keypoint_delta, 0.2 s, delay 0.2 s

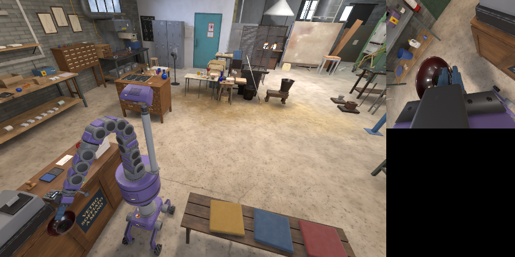R -685 897 422, -32 70 -64, -64 34 69, 11. Base. Camera 2071, 2 58 81, 100 -3 0

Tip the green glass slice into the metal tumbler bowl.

R500500500494503508508495492 B628502499
